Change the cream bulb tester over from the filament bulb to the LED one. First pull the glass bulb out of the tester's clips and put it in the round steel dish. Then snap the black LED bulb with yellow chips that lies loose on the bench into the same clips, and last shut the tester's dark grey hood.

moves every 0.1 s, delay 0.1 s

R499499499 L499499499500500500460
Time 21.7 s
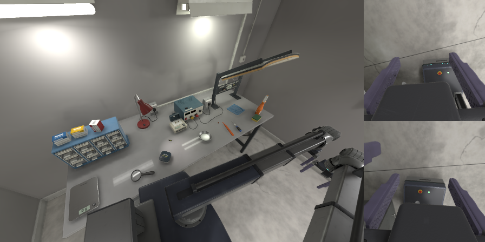C545 R680679310500600500535500406080e660616295 L680679342500600500535500406080e656616333

L494499503500500499460
L486499508501500498460
L478498514501499498500
L473498516501499498460
L467498521501499497460
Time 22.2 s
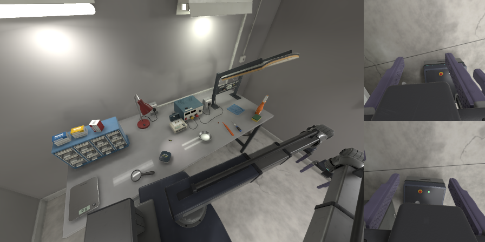C545 R680679310500600500535500406080e660616295 L673679347502600501535500406058e648616336

L459498526502499496463
L451498531503499495500
L448497533503499495500
L448497533503499495500
L449497534503498495500
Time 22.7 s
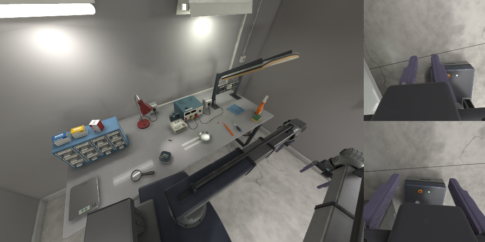C545 R680679310500600500535500406080e660616295 L654678360509599504537500407021e629616344

L448497534504498495500
L448497534504499496500
L448497533504499496500
L448496533504499496500
L448496533504499496500
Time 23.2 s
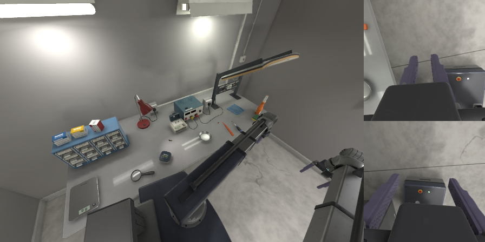C545 R680679310500600500535500406080e660616295 L627677378518598510539503408021e596616355

L448496534504499496500
L448496534505498496500
L448495533505498496500
L448495533505499496500
L448495534505499497500
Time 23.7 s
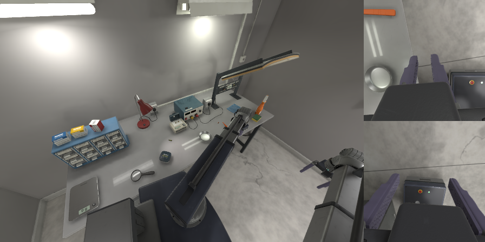C545 R680679310500600500535500406080e660616295 L605676393524596517541506409021e576616362

L448494534505499497500
L448494534505499497500
L448494534505499497500
L447494534506499498500
L447493534506499498500
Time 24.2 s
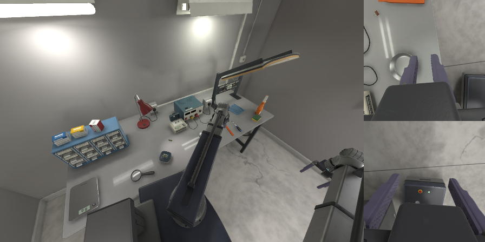C545 R680679310500600500535500406080e660616295 L580674411530592524543510410021e553616371

L447493533506499498500
L449493534506499498500
L449493534506499498500
L448493534506499498500
L448492533506499498500
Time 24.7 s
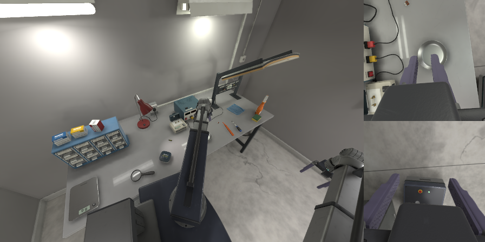C545 R680679310500600500535500406080e660616295 L552671429533588534545517412021e527616383

L448492533506499499500
L448492533507499499500
L448492534507499499500
L448491534507500499500
L448491534507500500500
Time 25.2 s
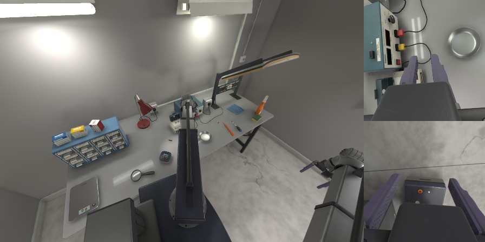C545 R680679310500600500535500406080e660616295 L530668445535583543546525415021e510616391

L448491533507499500500
L449491533507499500500
L449491533507499500500
L455491529506500501500
L463492523505500501500
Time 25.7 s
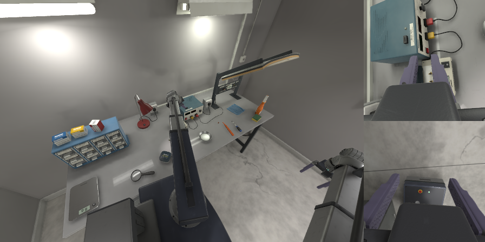C545 R680679310500600500535500406080e660616295 L505665462535578552547534418021e489616403

L472493518504500501500
R501499499 L476494515504499501500
L482495511
hold
hold
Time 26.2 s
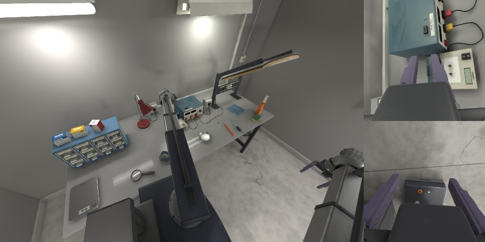C545 R680679310500600500535500406080e660616294 L493663470535574557547539421021e477616410

L500498498500500500500
hold
L500498499
R500502499 L501501499
R500507499e500507500 L501506499e500507501
R500513499e500514500 L501512499e500514501
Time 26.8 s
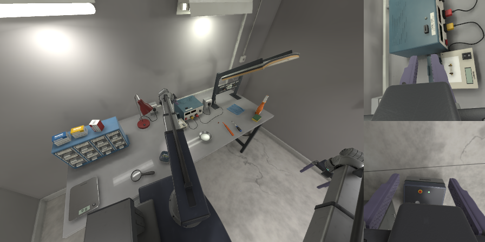C545 R680679310500600500535500406080e660616295 L493663470535574557547539421021e476616409

R500519499e500519500 L500518499e500519501
R501524499e500523500 L500523499e500523501
R501529499e500525500 L500528499e501525503
R501531499e500525500 L500530499e501525504
R500531499e500525500 L501529499e501525503
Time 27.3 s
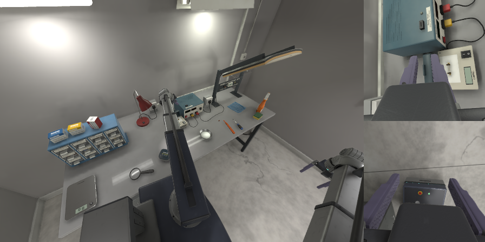C545 R680679310500600500535500406080e660617295 L493663470534575556546538420021e477617410

R500530499e500525500 L501527499e500525501
R500531499e500525500 L501527499e500525501
R500531499e500525500 L500527499e500525501
R500531499e500525500 L500527499e500525500
R500531499e500525500 L500526499e500525500
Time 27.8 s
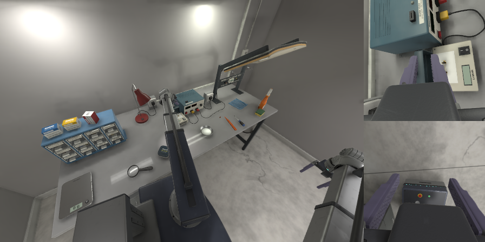C545 R680679310500600500535500406080e660616295 L493664470534576556546538420021e477616410

R501530499e500525500 L500526499e500525500
R501531499e500525500 L500527499e500525501
R501530499e500525500 L500526499e500525500
R500531499e499525500 L501527499e500525501
R500531499e499525500 L501526499e500525500
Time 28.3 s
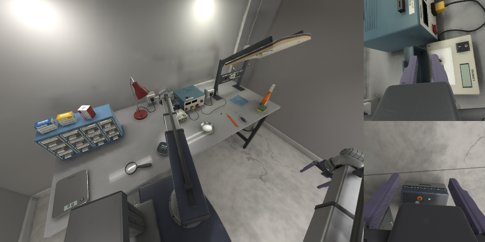C545 R680679310500600500535500406080e660617295 L493664470534576556546538420021e477617410

R500531499e499525500 L501527499e500525501
R500531499e500525500 L500527499e500525501
R500530499e500525500 L500526499e500525500
R500529499e500525500 L500525499e499525499
R500526499e500525500 L500522499e498525498
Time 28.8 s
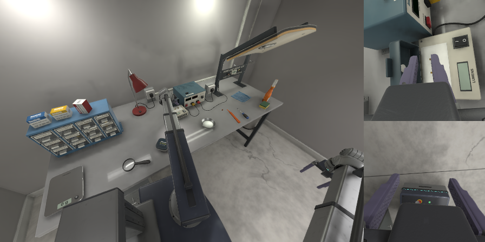C545 R680679310500600500535500406080e660617295 L493664470534576556546538420021e477617410

R500520499e500521500 L500516499e498521498
R501512499e500513500 L500510499e499513498
hold
hold
hold
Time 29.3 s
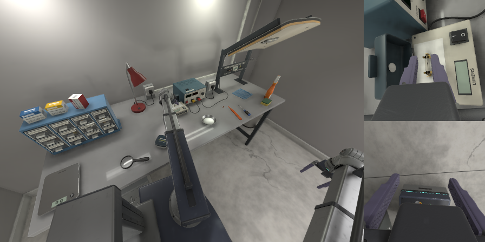C545 R680679310500600500535500406080e660616295 L493663470535575557547539421021e476616410

hold
hold
L499502500497500500500
L497507502492499499500
L496513504486499498500
L497515504482499496500
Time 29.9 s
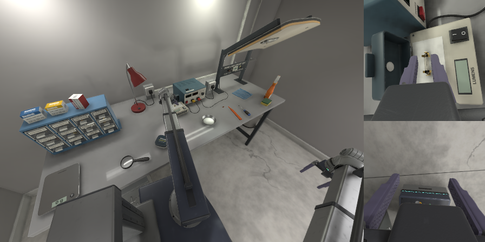C545 R680679310500600500535500406080e660616295 L492666471535579550548531418021e475616415

L498514502480499495500
L499510500480499494500
R500499499 L500506498484500495500
L500503498488500497500
L501501498493500499500
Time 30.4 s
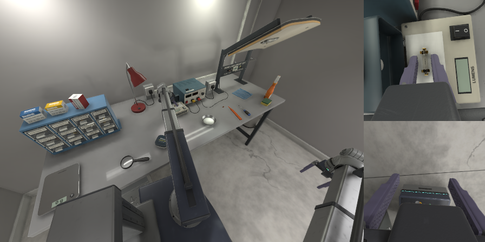C545 R680679310500600500535500406080e660616294 L491671471541587528550504413021e472616429

hold
hold
L501498499500500500479
hold
hold
hold
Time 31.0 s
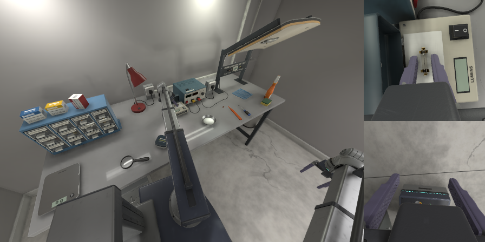C545 R680679310500600500535500406080e660616295 L491671472541588524550500413015e471616432

hold
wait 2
L501500499500500502500
L500502499500500504500
L500502499504500507500
L500502500508500509500
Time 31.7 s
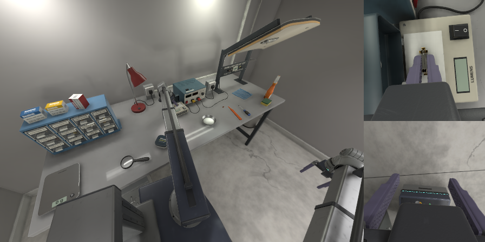C545 R680679310500600500535500406080e660616295 L491671472540588524550501414008e472616432

L500501500510501510500
L501500500510501509500
L500499500509500508500
L500498500508500507500
L500496500507500505500
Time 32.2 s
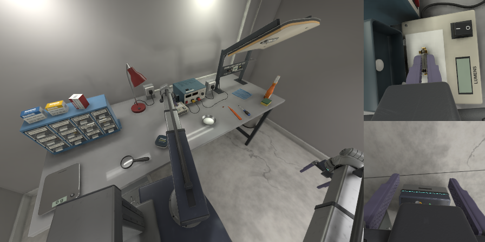C545 R680679310500600500535500406080e660616295 L491671472528588539549521415008e478616423

L500493500507501502500
L500489500509502498500
L501485499510503495500
L500484499509503494500
R500499499 L501486499508503495500
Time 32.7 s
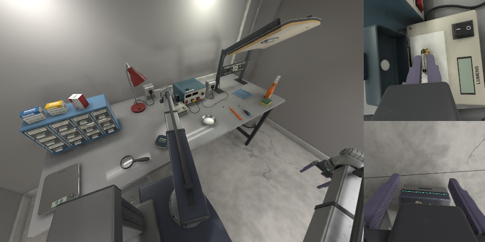C545 R680679310500600500535500406080e660616295 L491667472531582549547532418008e476616416

L500491500
L500495499
hold
hold
hold
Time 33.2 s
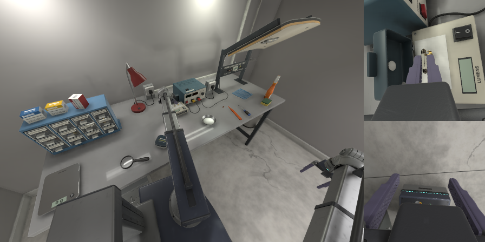C545 R680679310500600500535500406080e660616295 L491665472535578553547534419008e475616414

hold
hold
L501498499
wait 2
L505498496500499500500
L511497493501497499500
L522497487501494500500
L532497482501491500500
L543497476501488500500
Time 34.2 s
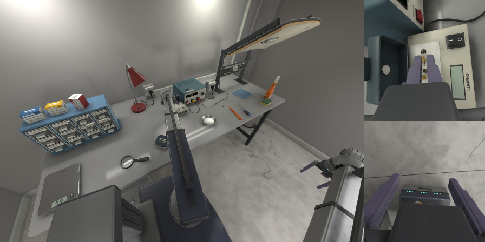C545 R680679310500600500535500406080e660616295 L497665469532577555551535421008e479616411

L548496472501486499500
L551496470501485499500
L552497470500485497500
L553499471498485495500
L553500470497485493500
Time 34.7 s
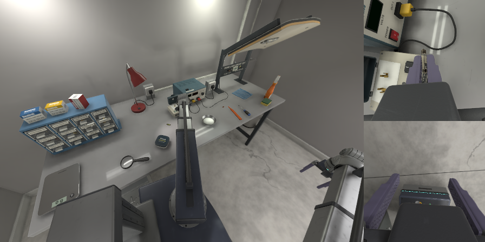C545 R680679310500600500535500406080e660616295 L520664455520576562569534436008e504616393

L552502470495485490500
L550503470493485488500
L550504471492485487500
L549504472492485488500
L545504474493486489500
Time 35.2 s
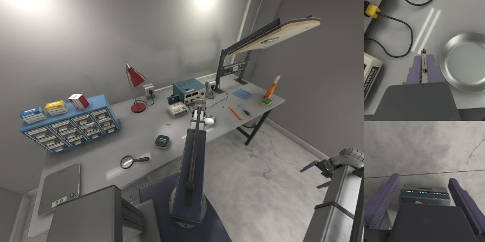C545 R680679310500600500535500406080e660616295 L544666441518579559587515453008e526616381

L539503477493488490500
L529502483495491492500
L519501489497495495500
L509500494498498497500
L503499497499499499500
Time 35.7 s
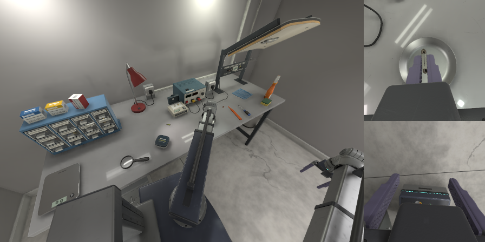C545 R680679310500600500535500406080e660616295 L559667433519582555594500467008e539616375

hold
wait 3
L500499499
R500504499e500505500 L500504499e500505500
R500513499e500514500 L500512499e500514500
R500522499e500521500 L500521499e501521501
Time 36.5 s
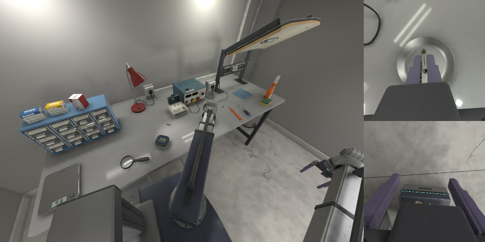C545 R680679310500600500535500406080e660617295 L559667432519582554595500468008e539617375

R500527500e500525500 L500527499e501525502
R500528500e500525500 L500527499e501525502
R500525500e500525500 L500524500e500525500
R500519499e500520500 L500517500e500520499
hold
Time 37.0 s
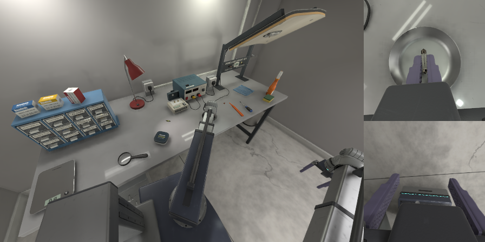C545 R680679310500600500535500406080e660616295 L559668432519582554595500468008e539616375

hold
hold
L500498499500500500518
hold
hold
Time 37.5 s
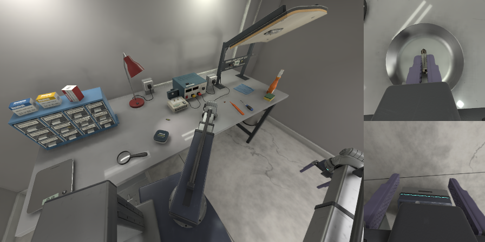C545 R680679310500600500535500406080e660616295 L559667433519582554595500468008e539616375

hold
hold
hold
L500497499501500500500
L500493499504500499500
L498487499509499498500
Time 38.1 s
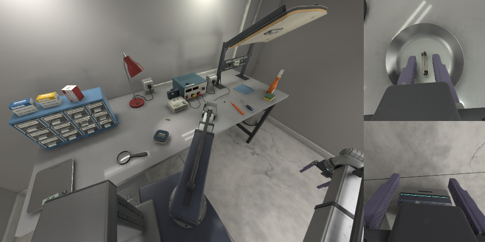C545 R680679310500600500535500406080e660616295 L559667432519582555595500468026e539616374

L491480498513495497500
L483477497514490496500
L474481496512485497500
L468487496508482498500
L464493496503480500500
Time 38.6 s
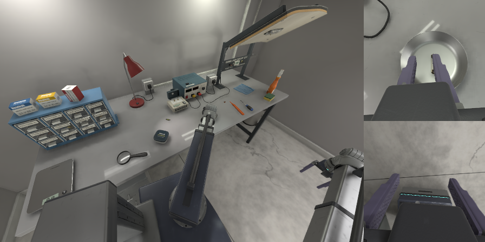C545 R680679310500600500535500406080e660616295 L552659432513569571598500482026e535616363

L462498496501479500500
L462500495499479500500
L462500495499479500500
L462500495499479500500
L462500495499478500500
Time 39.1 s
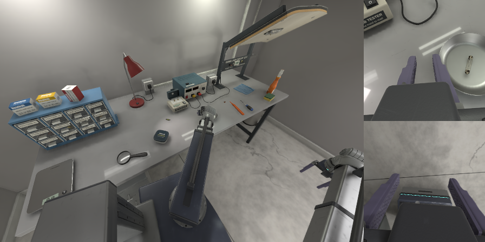C545 R680679310500600500535500406080e660616295 L534659430489568572599500516026e533616361

L462501495499478500500
L462501495499479500500
L463500495499479500500
L463500494499479500500
L463500494499479500500
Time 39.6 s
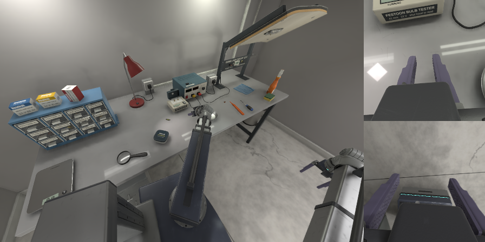C545 R680679310500600500535500406080e660616295 L517660428467570564589500546026e531616364

L462501494499479500500
L463500494499479499500
L462500494499479499500
L463500494499479499500
L463500495499479499500
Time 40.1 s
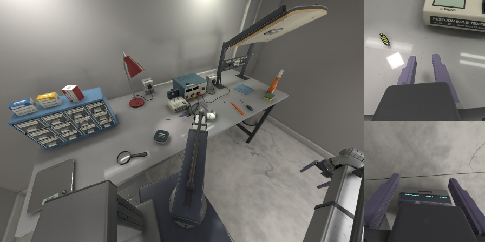C545 R680679310500600500535500406080e660616295 L497661426447571546565500576026e525616373

L463500495500479499500
L463500494500479499500
L464500494499479500500
L468500494499481500500
L474499496500485500500
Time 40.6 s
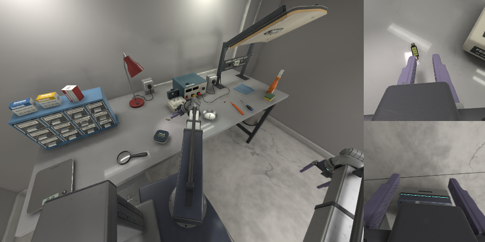C545 R680679310500600500535500406080e660616295 L481661424436572527538500592026e518616382

L483499496500490500500
L491499497500495500500
hold
hold
hold
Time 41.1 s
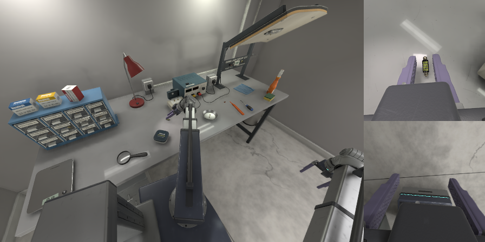C545 R680679310500600500535500406080e660616295 L473662423433573516523500597026e513616387

L501502500499500498500
L501506500499500495500
L501511500498501491500
L501514499498501489500
L501513499498501490500
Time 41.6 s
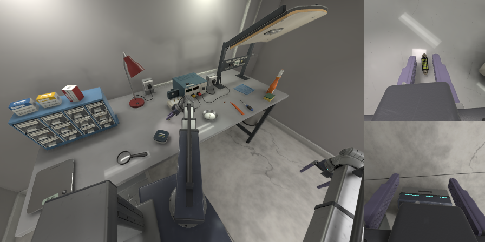C545 R680679310500600500535500406080e660616295 L474665423439578515524500597026e512616388

L501509499498500492500
hold
hold
hold
L500499499500500500474
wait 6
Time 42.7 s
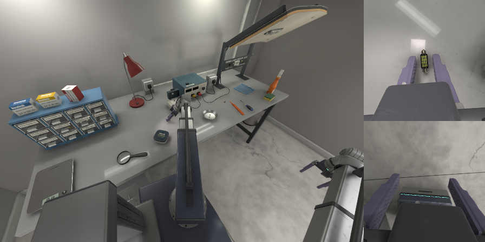C545 R680679310500600500535500406080e660616295 L474669423447583513524500597026e507616389

hold
hold
hold
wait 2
R500497499 L501496499
R500490499e500491500 L501490499e500491500
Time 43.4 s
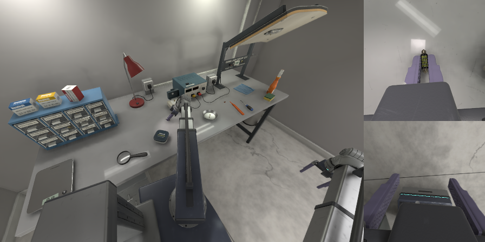C545 R680679310500600500535500406080e660616295 L474669423447583513524500597011e507616389

R500481499e500483500 L500481499e500483500
R500473499e500477500 L500473499e501477499
R500469499e500475500 L500469499e502475499
R501469499e500475500 L500469500e502475499
R501473499e500475500 L500473499e500475500
